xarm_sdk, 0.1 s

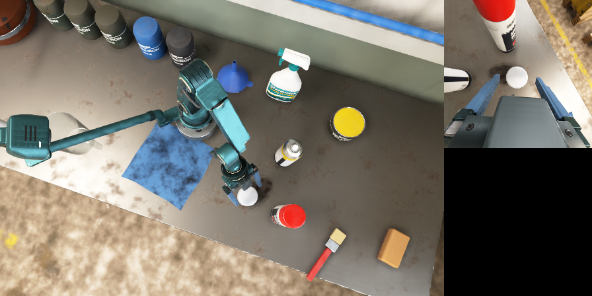R 308 32 1005, 43 10 -90, 21 -98 -1, 80. Camera 322 -69 1913, -19 10 -98, 44 90 1
arm.set_servo_cartesian([308.0, 31.7, 1005.5, -179.5, -26.2, 12.2])
arm.set_gripper_position(850)

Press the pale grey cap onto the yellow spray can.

arm.set_servo_cartesian([305.8, 33.0, 993.0, -180.0, -30.1, 13.8])
